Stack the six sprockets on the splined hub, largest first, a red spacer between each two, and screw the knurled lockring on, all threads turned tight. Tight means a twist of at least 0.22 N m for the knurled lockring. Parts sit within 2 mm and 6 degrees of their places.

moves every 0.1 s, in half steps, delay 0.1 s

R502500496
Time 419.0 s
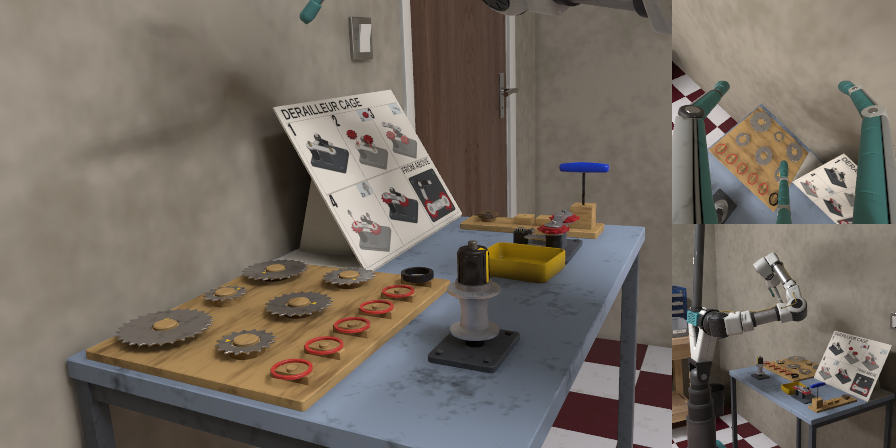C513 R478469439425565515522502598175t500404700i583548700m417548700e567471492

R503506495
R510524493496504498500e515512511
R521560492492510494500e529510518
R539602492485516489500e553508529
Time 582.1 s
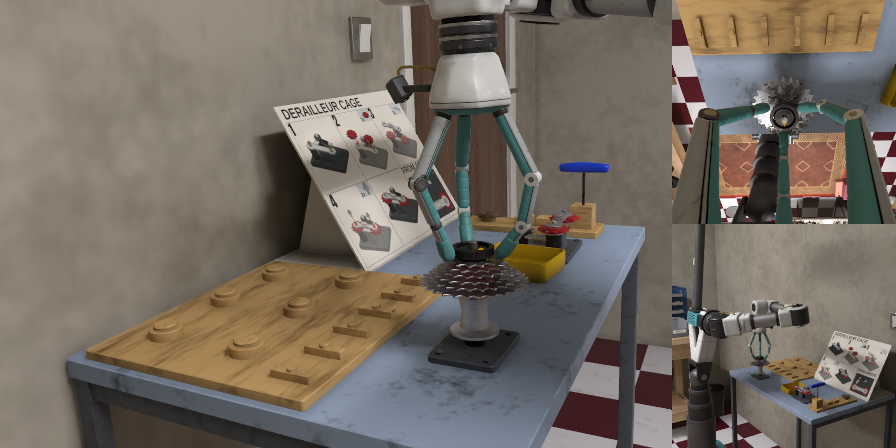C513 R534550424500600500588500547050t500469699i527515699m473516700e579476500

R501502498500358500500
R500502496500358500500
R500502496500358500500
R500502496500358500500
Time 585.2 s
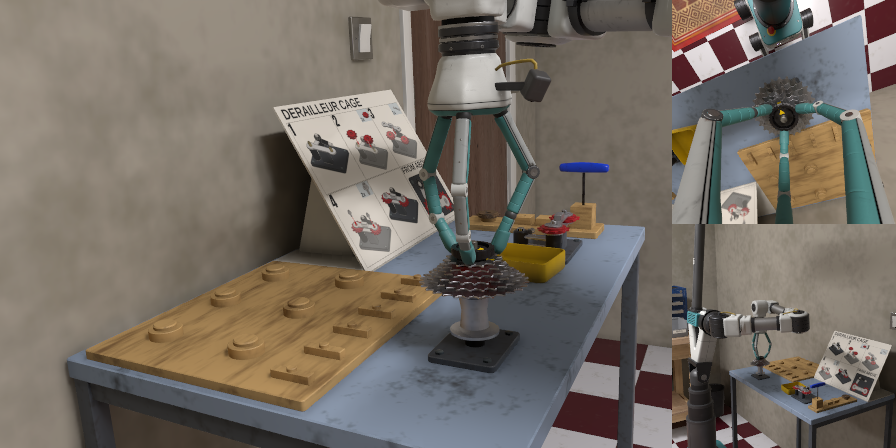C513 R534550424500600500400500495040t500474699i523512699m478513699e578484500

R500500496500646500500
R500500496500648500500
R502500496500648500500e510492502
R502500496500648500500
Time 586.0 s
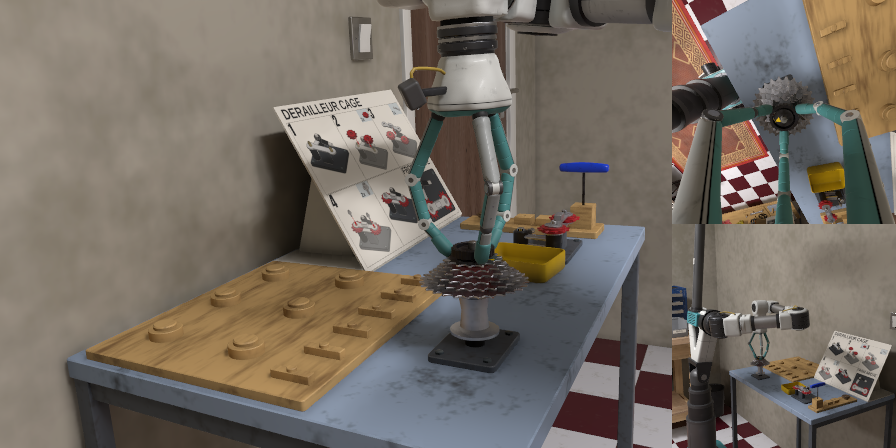C513 R534550424500600500496500600040t500474699i523513699m477513699e579480500

R500500496502648501500
R502500496502648501500e508488502
R502500496500648500500
R502498496500648500500
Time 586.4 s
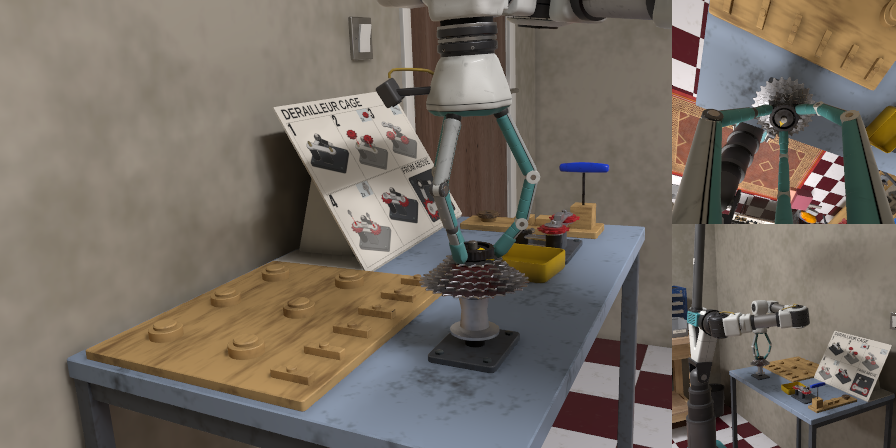C513 R534550424500600500569500572040t500474699i522513699m477513699e579478500

R502498496500648500500
R500500496500648500500e510490502
R500500496502648501500
R500498496502646501500
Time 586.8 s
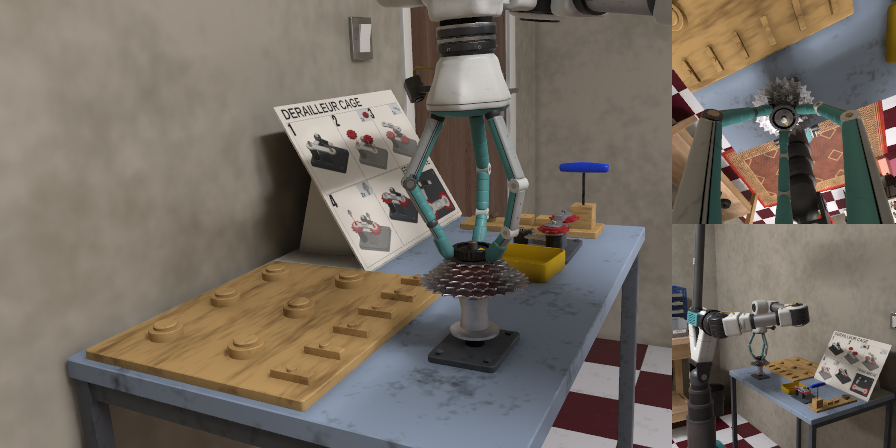C513 R534550424501600500600499500040t500474699i522513699m477513699e579476500

R500498496502646501500
R500498496500648500500e512488503
R500500496499648502500
R500498496500648500500
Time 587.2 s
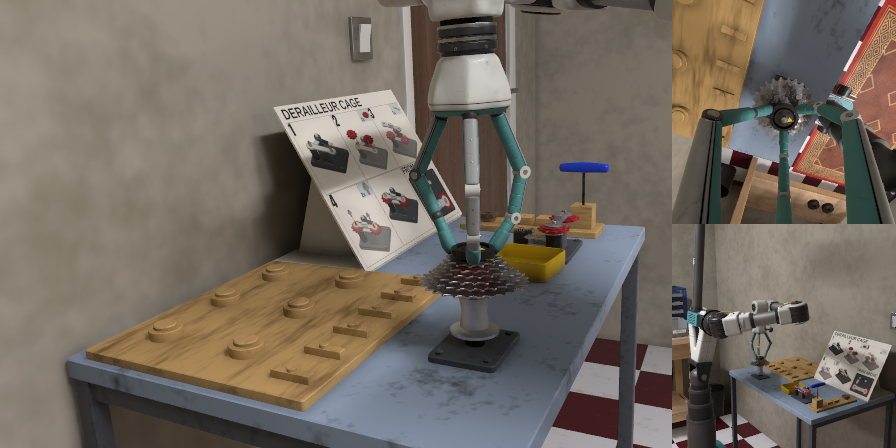C513 R534550424500600500577500436040t500474699i523513699m477513699e580473499

R500498496502642501500
R500498496500634500500e506490501
R500498496502608501500
R500498496500568500500
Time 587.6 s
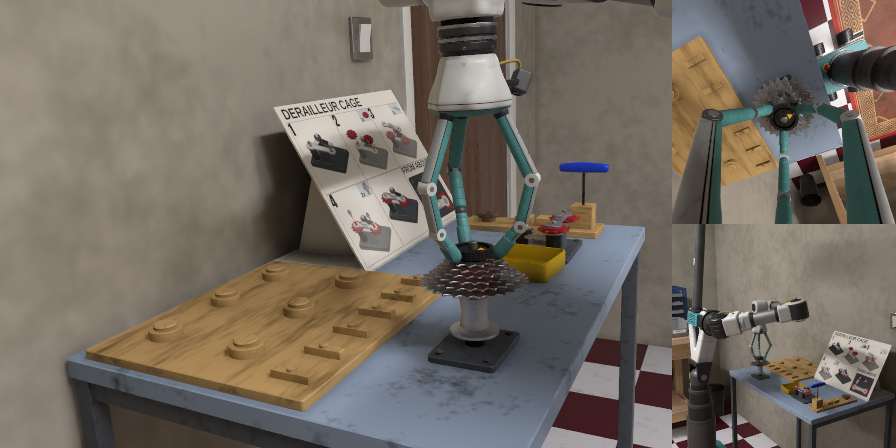C513 R534550424500600500510500400040t500474699i523513699m477513699e580470499

hold
R500500496500512500500
hold
hold
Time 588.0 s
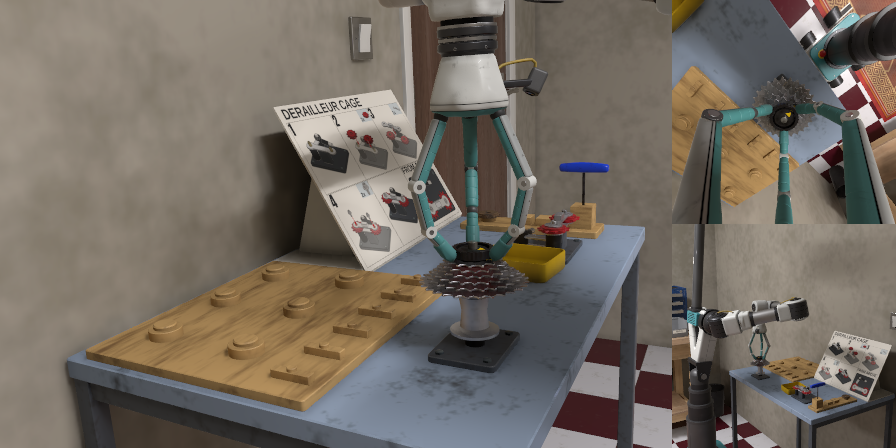C513 R534550424500600500480500402040t500474699i523513699m477513699e580469499

hold
Rt500514497i482490494m518488494
Rt500505499i494497498m506496498
Rt500499500i501500500m499500500
Rt500499500i501501500m499501500
Rt500499500i501501500m498501500
Rt500498500i501501500m498501500
Ri502501500m498501500
Ri501501500
R502500496500494500500i501501500m498501500
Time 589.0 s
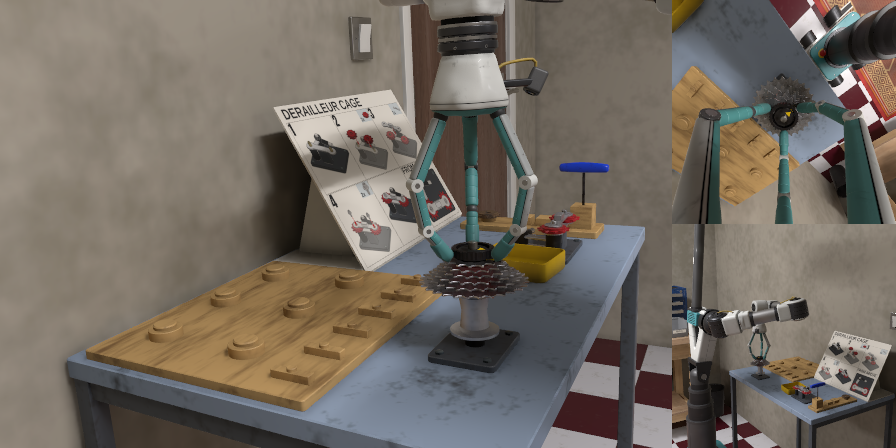C513 R534550424500600500480500402047t500470699i526515699m474515699e580469498

R502500496500464500500t500499500i501501500
R502500496500428500500
R502502496500392500500e506520507
R501502498500370500500
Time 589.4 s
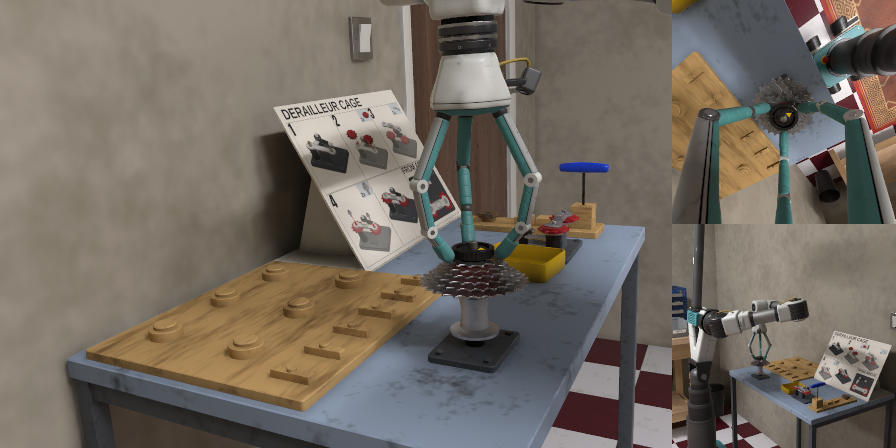C513 R534550424500600500494500400050t500469699i527516699m472516699e580469499

R499500497500360500500
R500500496500356500500
R500500496502354501500e500522504
R502502496502352501500
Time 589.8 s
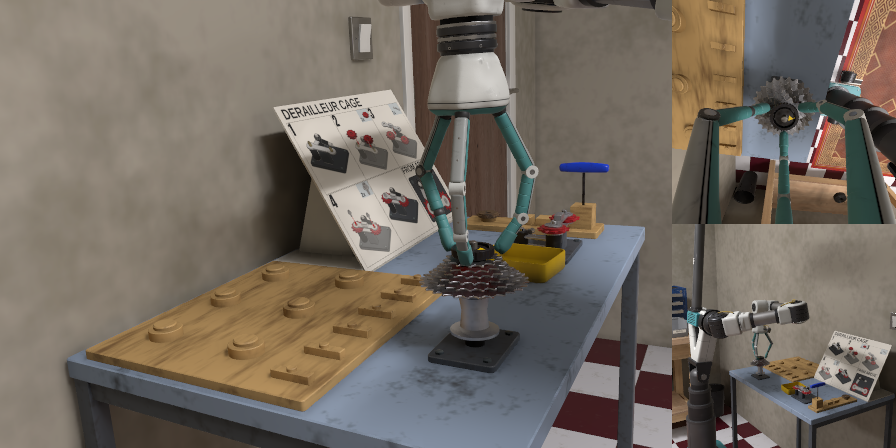C513 R534550424500600500569500428050t500469699i527516699m472516699e580472499

R502502496502352501500
R502500496500352500500e503522504
R502500496500352500500
R502500496500352500500
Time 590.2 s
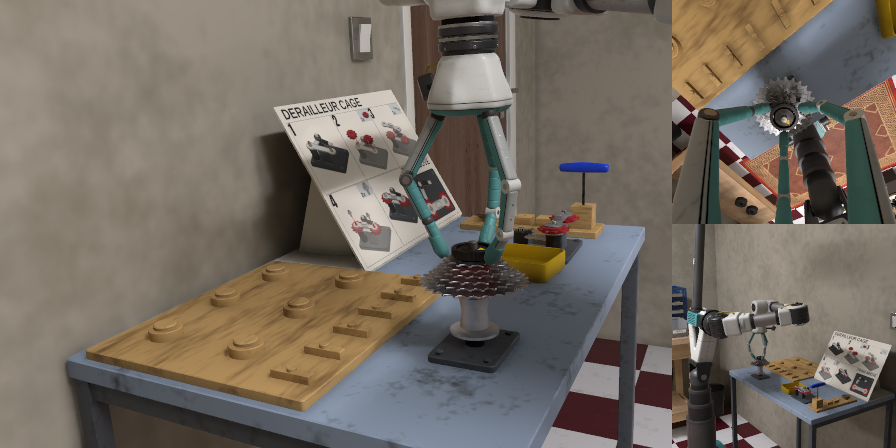C513 R534550424500600500600500499050t500469699i527516699m472516699e579475499

R500500496500352500500e503520504
R500502496500352500500
R500502496500354500500
R502502496500354500500
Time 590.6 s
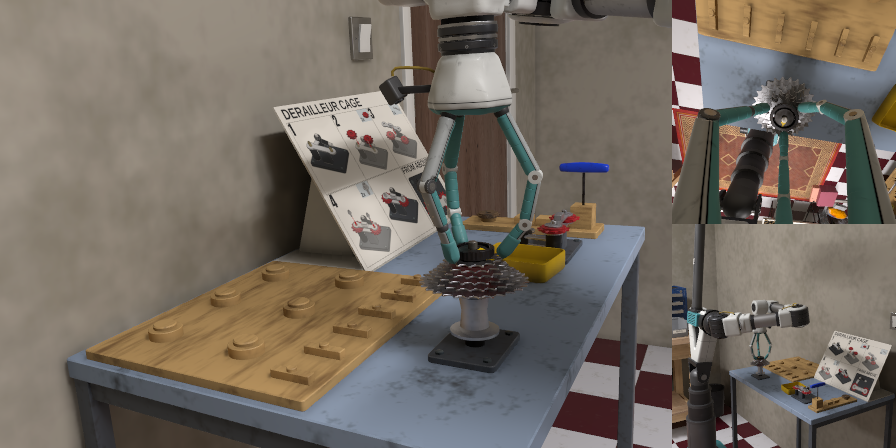C513 R534550424500600500570500572050t500469699i527516699m472516699e579477500

R501500498500354500500e506522505
R502502496500352500500
R500500496500352500500
R502502496500352500500e504518502
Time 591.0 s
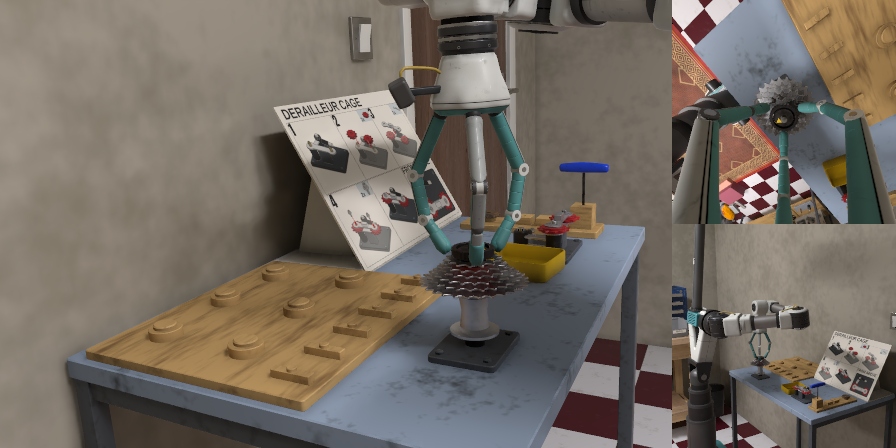C513 R534550424500600500508500600050t500469699i527516699m472516699e579480500

R501502498500352500500
R501500498502352501500
R502500496500352500500
R500500496500352500500e505520504
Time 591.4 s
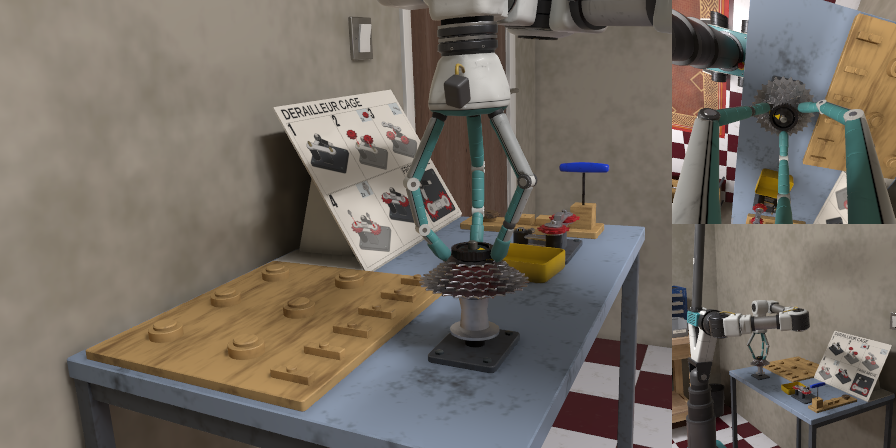C513 R534550425500600500426500568050t500469699i527516699m472516699e579482500

R500502496501352498500
R500500496500354500500
R502500496500362500500e505514503
R502500496500376500500
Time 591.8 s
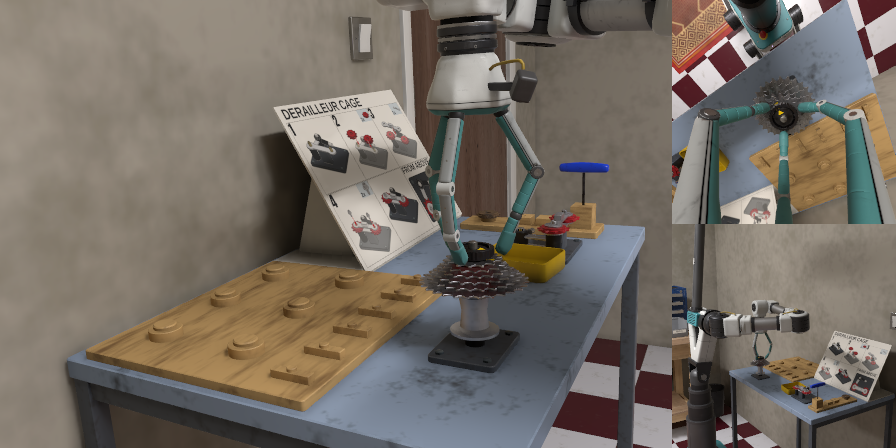C513 R534550424500600500400500495050t500469699i527516699m472516699e578484500

R502502496502412501500
hold
hold
Rt500502500i498499500m503499500
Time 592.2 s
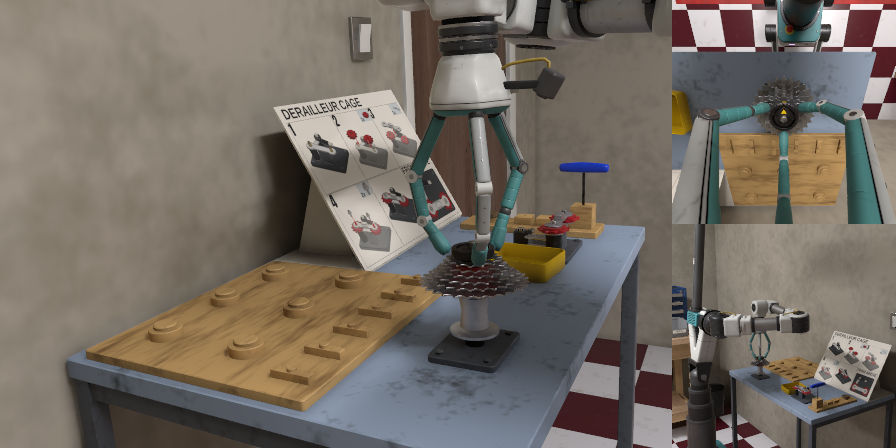C513 R534550424500600500413500450050t500469699i527516699m472516699e578485500

Rt500504500i496498500m504498500
Rt500504500m504498500
Rt500504500i496498500m504497500
Rt500500501i500499500m501500500
Rt500507498i491495497m509495497
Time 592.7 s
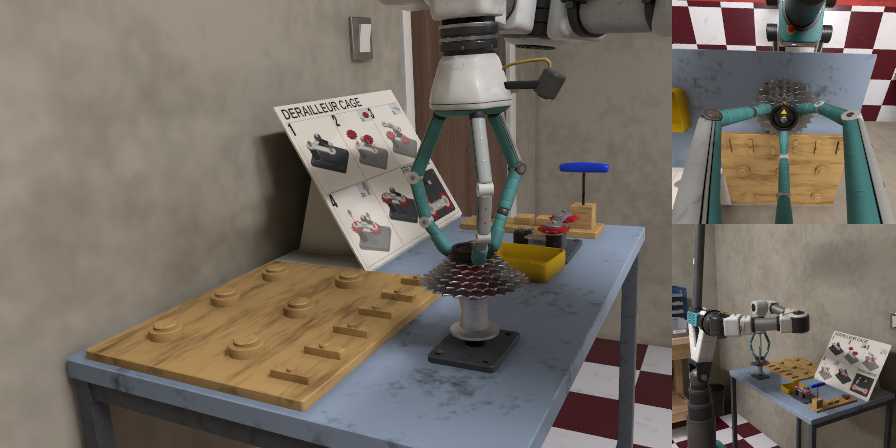C513 R534550424500600500414500449044t500472699i524514699m476514700e578485500

Rt500514496i482489494m518489494
Rt500520493i475486491m525486491
R502500496500506500500
R500500496500536500500t500518495m523486492
R500498496500572500500
R500498496500606500500e509496504
R500500496500628500500
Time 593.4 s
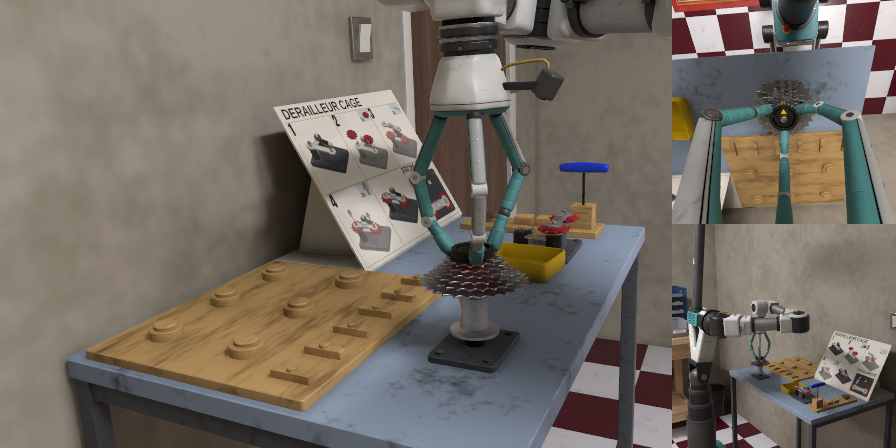C513 R534550424500600500407500462040t500474698i523513699m478514699e578485500

R500500496500640500500
R500500496500646500500e511492505
R500498496500648500500
R500498496500648500500
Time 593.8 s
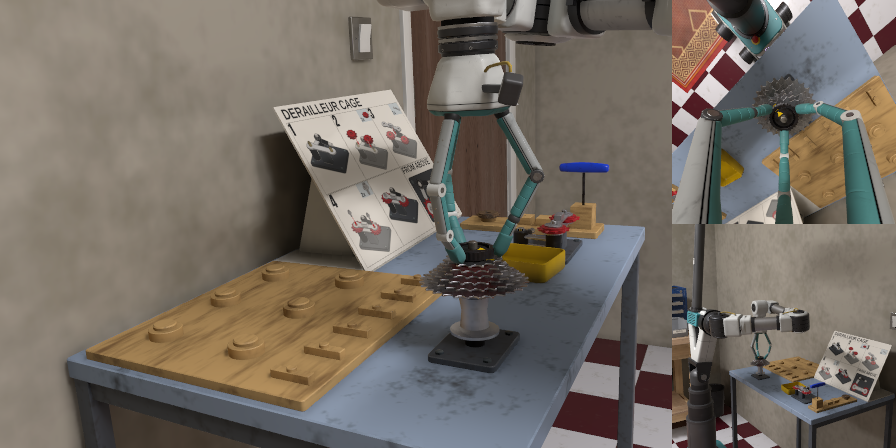C513 R534550424500600500405500532040t500474699i523513699m478514699e578483500

R502500496500648500500e512490503
R502500496500648500500
R500498496502648501500
R500498496502646501500
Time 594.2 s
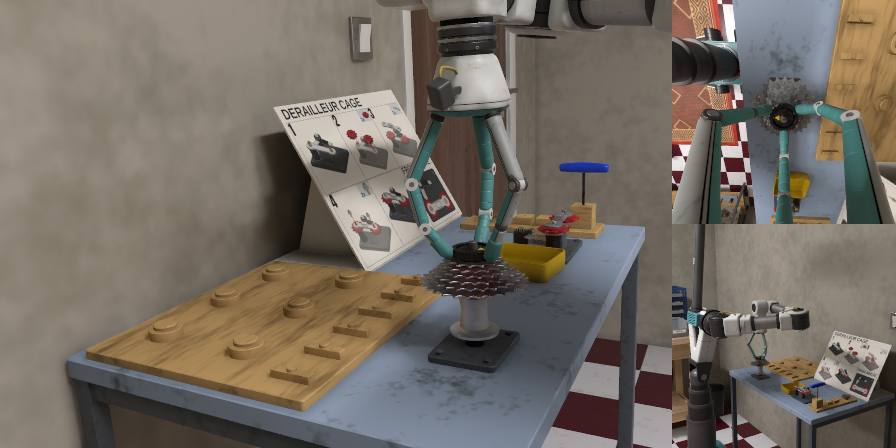C513 R534550424500600500458500591040t500474699i523513699m478514699e578481500

R500498496500646500500e510492502
R500498496499648502500m523485492
R502498496499648502500
R502500496502648501500e513490506
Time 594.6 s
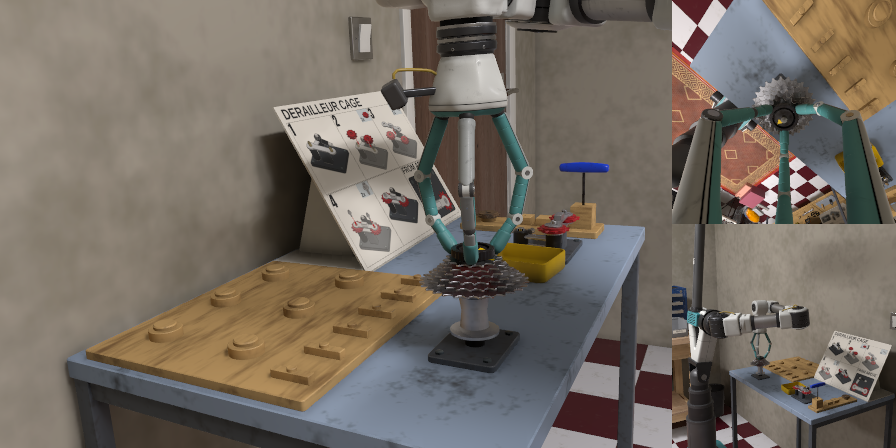C513 R534550424501600500535500594040t500474698i523513699m477514699e579479500

R500500496502648501500
R500498496500648500500
R500498496500648500500e512486503
R500498496500648500500
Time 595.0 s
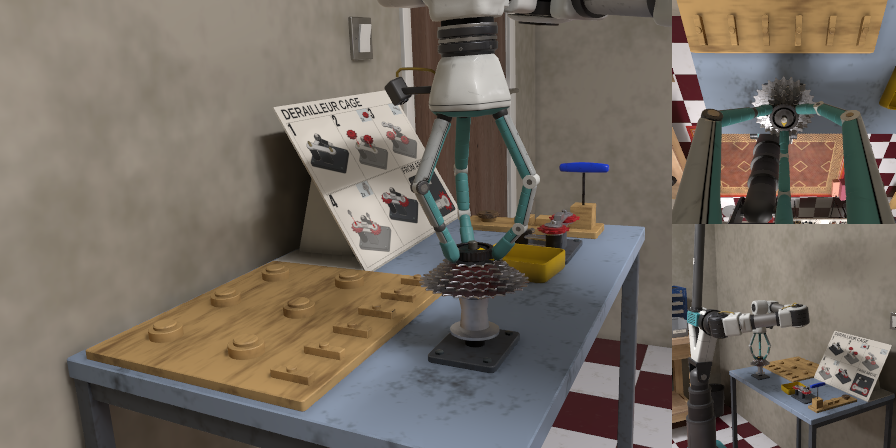C513 R534550424500600500592500540040t500474698i523513699m478514699e579477500

R500498496502648501500
R500498496502648501500
R502498496502646501500m522484491
R502498496500646500500e509488500
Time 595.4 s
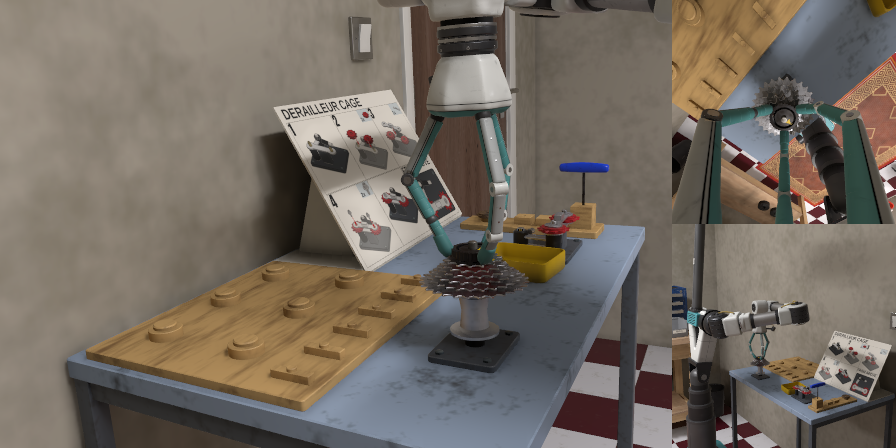C513 R534550424500600500592500462040t500474698i523513699m478514699e579474499

R500498496500648500500
R500498496500646500500
R500498496502640501500
R502498496502624501500e508488502
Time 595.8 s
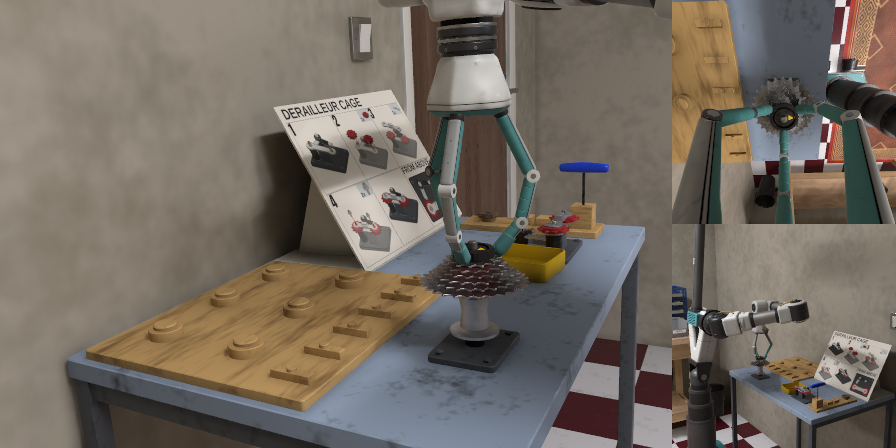C513 R534550424500600500537500407040t500474699i523513699m478513699e580471499

R502498496502588501500
hold
R502498496500520500500
hold
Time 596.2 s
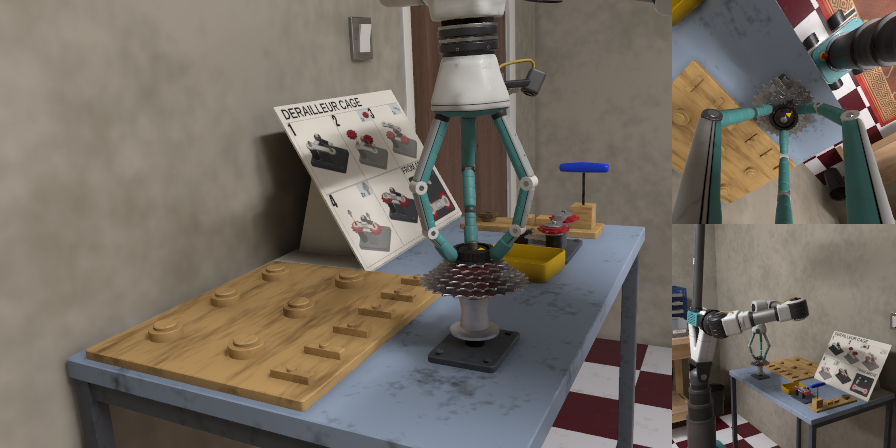C513 R534550424500600501483501401040t500474699i523513699m477513699e580469498

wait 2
Rt500509498i488493497m512492497
Rt500501500i500500501m500500501
Rt500499500i501500500m499500500
Rt500498500i501501500m499501500
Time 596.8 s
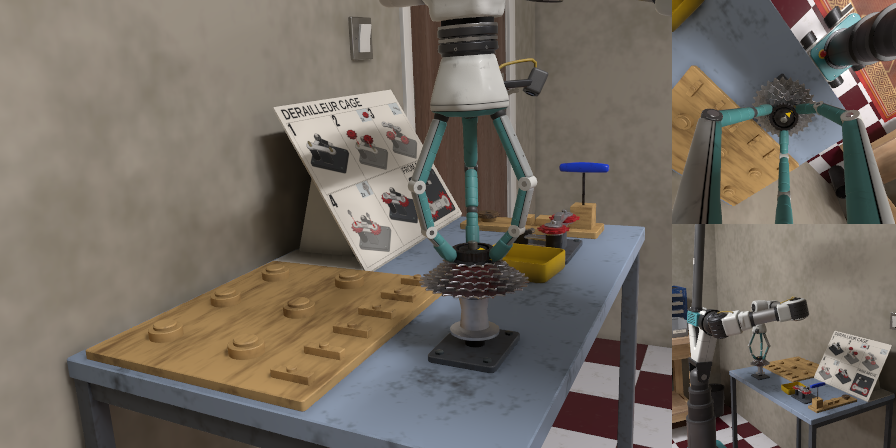C513 R534550424500600500481500402041t500473699i523514699m477514700e580469498

Ri501501499m499501499
Rt500498499i502501499m499501499
Rt500499500
Rm498501500
R499502497500480500500t500499501i501501501
R499502497500448500500
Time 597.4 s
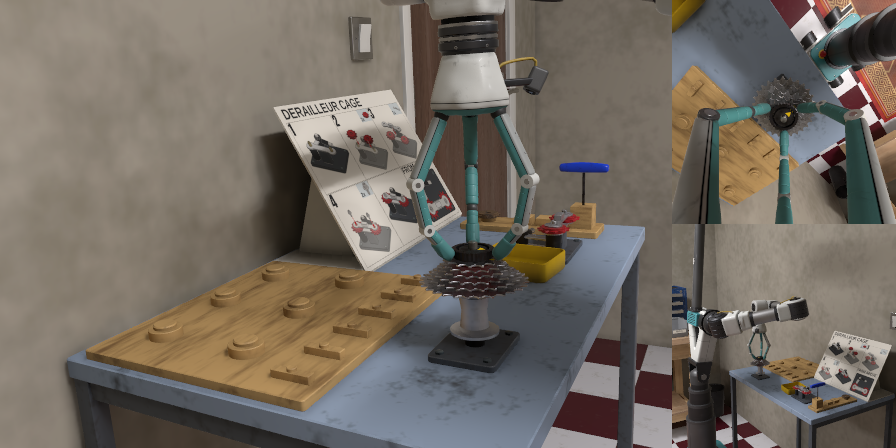C513 R534550424500600500481500402048t500470699i526515698m474515699e580468498

R500502496500410500500i501500501
R502500496500380500500t500499500e504522506
R502500496500364500500
R502500496500356500500
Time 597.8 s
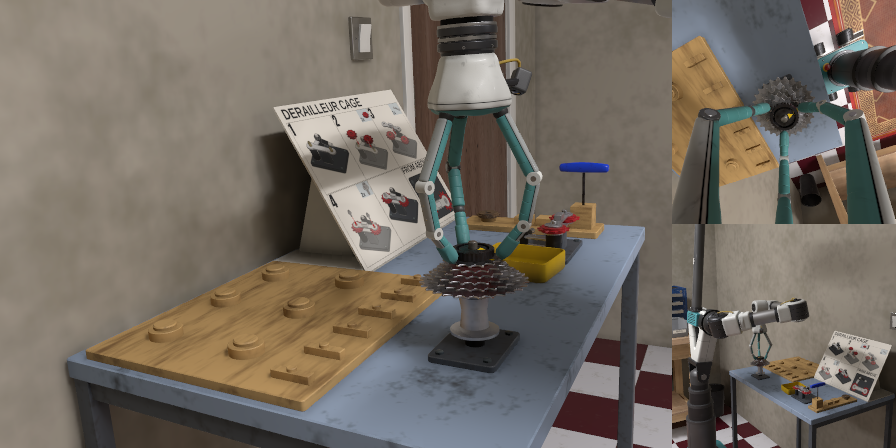C513 R534550424500600500519500402050t500469699i527516700m473516699e580470499

R502502496500354500500
R502502496500354500500e504524506
R500502496500354500500
R500500496500354500500
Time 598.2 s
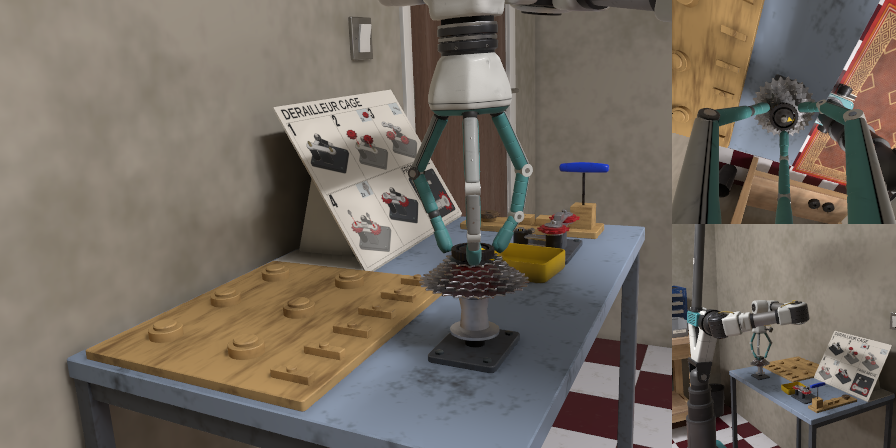C513 R534550424500600500582500443050t500468699i527516700m473516699e580474499

R500500496500352500500e504522506
R501500498500352500500
R502500496500352500500
R502502496500352500500
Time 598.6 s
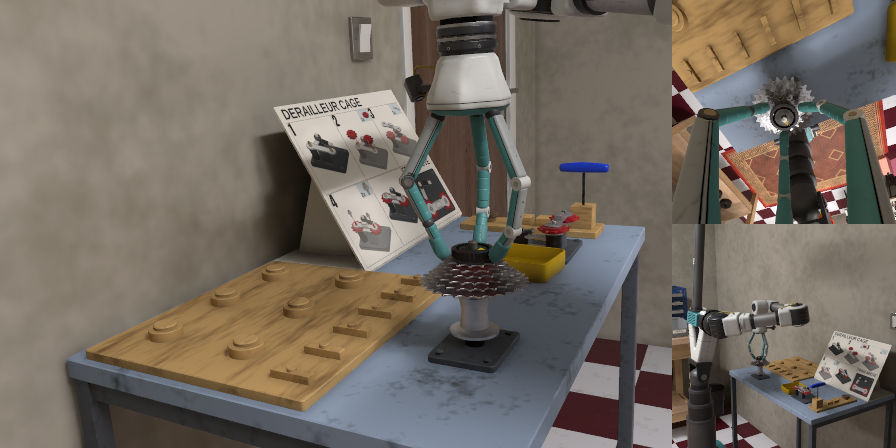C513 R534550424500600500600500510050t500468699i527516700m473516699e579476500

R502502496500354500500e503522504
R500500496500354500500
R500500496500354500500
R500500496500352500500e503520504
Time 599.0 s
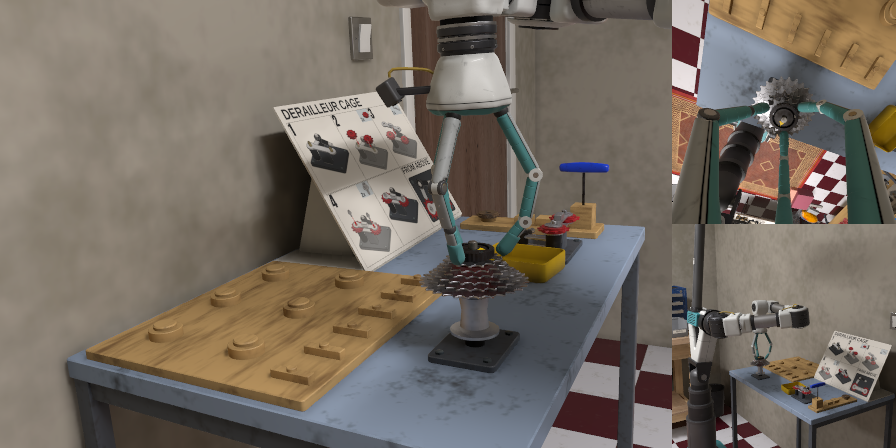C513 R534550424500600500562500578050t500468699i527516700m473516699e579478500

R502502496500352500500
R502502496500352500500
R502502496500352500500e506518505
R500500496500352500500
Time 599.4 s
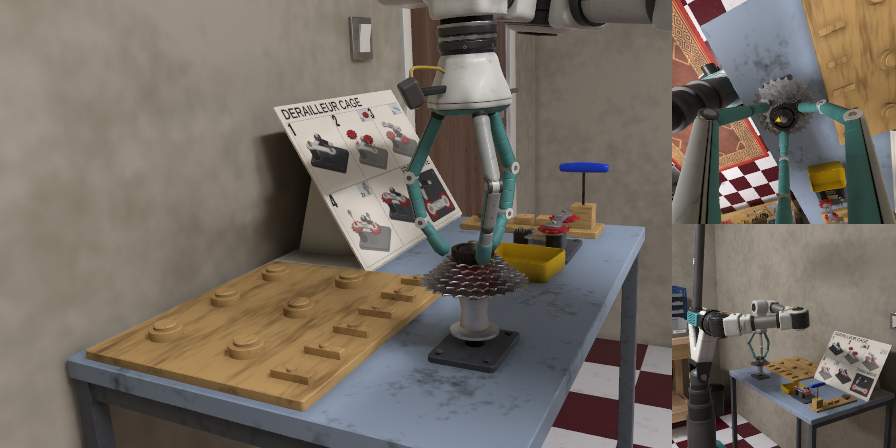C513 R534550424500600500487500599050t500468699i527516700m473516699e578481500

R500500496500354500500
R502500496500354500500e505518503
R502502496500354500500
R501502498500352500500
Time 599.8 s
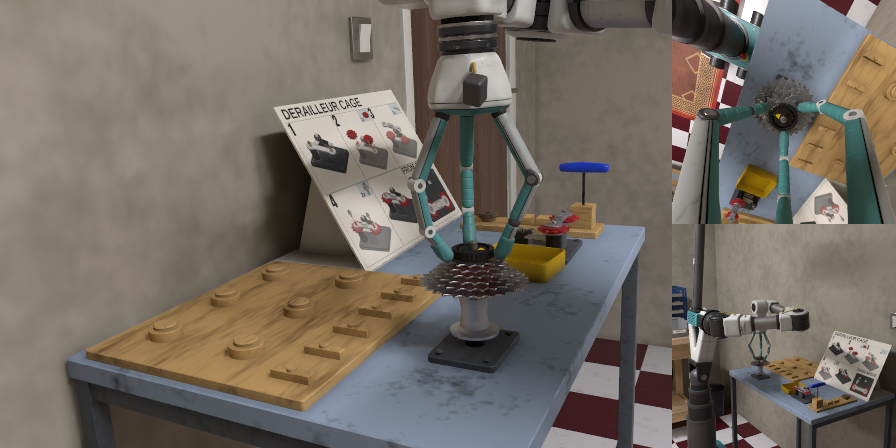C513 R534550424500600500415500552050t500468699i527516700m473516699e578483500

R502500496500356500500e505516503
R500500496500366500500
R500500496500394500500
R500502496500432500500
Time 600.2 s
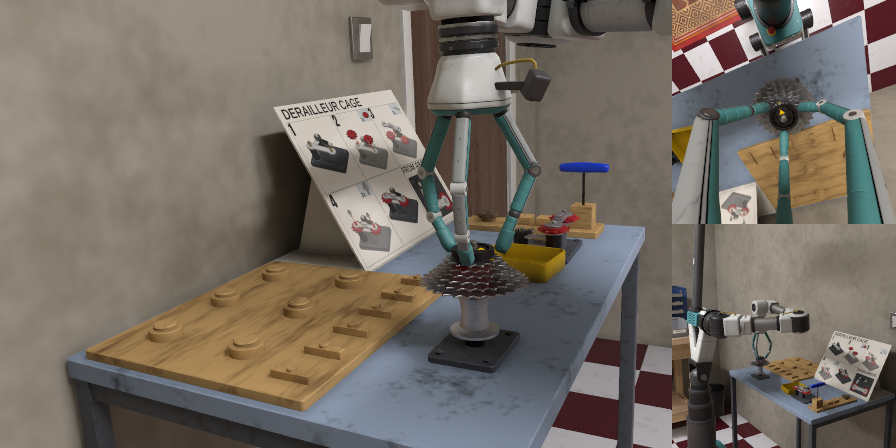C513 R534550424500600500403500477050t500468699i527516700m473516699e578485500

hold
hold
R502500496t500505500i495498500m503498500
hold
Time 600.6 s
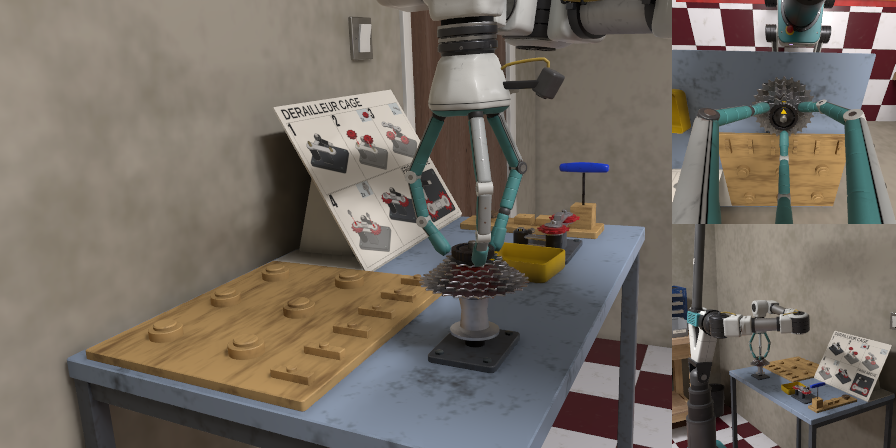C513 R534550424500600500414500449050t500468699i527516700m473516699e578486500

Ri495498500m503498500
Rt500499500i500499500m503498500
Rt500504499i495497498m504497499
Rt500512497i486491495m513492496
Rt500519495i477487492m522487493
Rt500520494i475486491m524486491
R500500496500520500500
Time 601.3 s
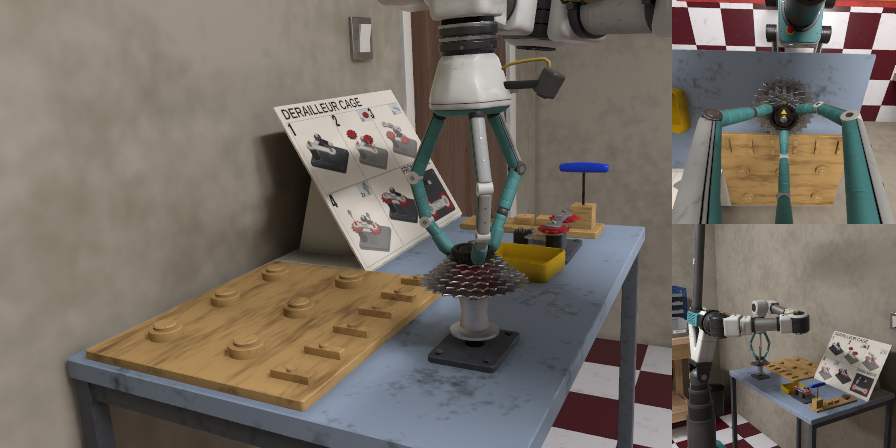C513 R534550424500600500414500449040t500473699i523513699m477513699e578486500

R500500496500554500500m523487492
R500500496500592500500t500518495e508492502
R500500496502620501500
R500500496502636501500
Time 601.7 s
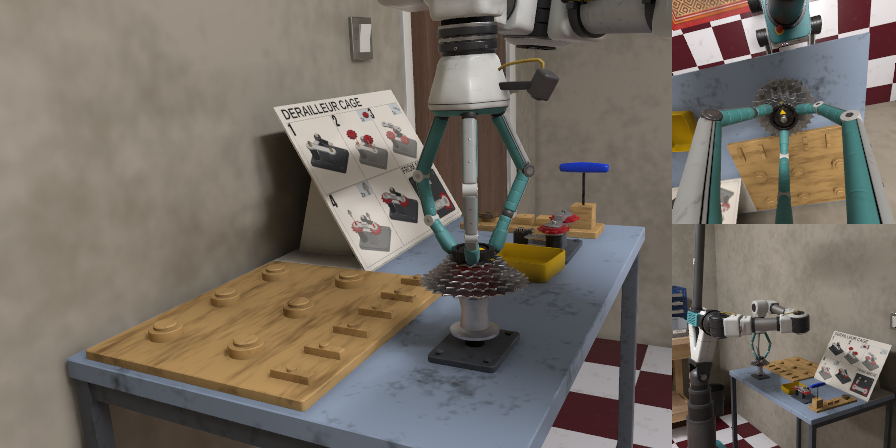C513 R534550424500600500403500477040t500474699i523513699m478513699e578485500

R500500496500642500500
R500500496500646500500
R500500496500646500500e511492505
R500500496500648500500
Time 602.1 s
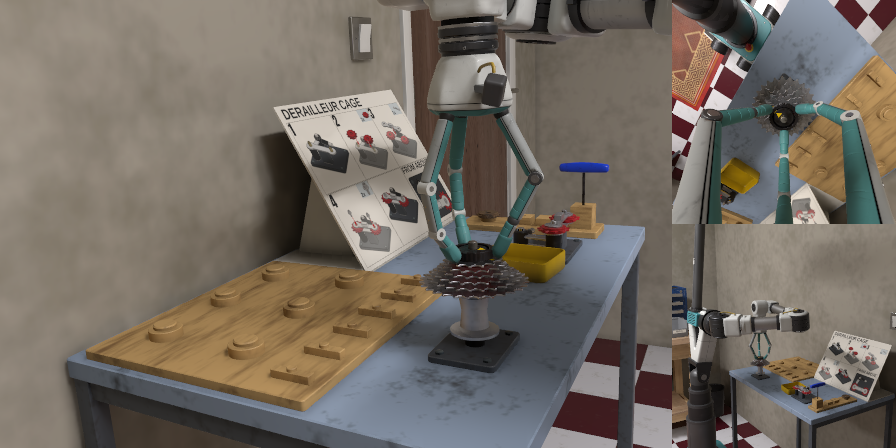C513 R534550424500600500414500551040t500474699i523513699m477514699e578483500

R500500496500648500500
R502500496500648500500
R500500496500648500500e510490502
R500500496502648501500
